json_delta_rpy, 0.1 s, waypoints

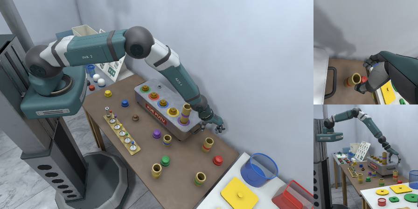R 741 -125 178, -1 0 -100, 98 -20 -1, 58, tips 15 10 125, 24 83 125, 7 84 126. Camera 330 -589 900, 17 68 -72, 98 -18 6

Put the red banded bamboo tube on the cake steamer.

{"arm": {"position": {"x": 15.0, "y": -18.8, "z": -56.0}, "rotation": {"roll": 0.0, "pitch": -0.4, "yaw": -1.2}, "grip": 0.60, "thumb": {"thumb_x": 0.1, "thumb_y": -0.6, "thumb_z": 0.0}, "index": {"index_x": 0.0, "index_y": 0.6, "index_z": 0.4}, "middle": {"middle_x": -0.1, "middle_y": 0.8, "middle_z": 0.0}}}
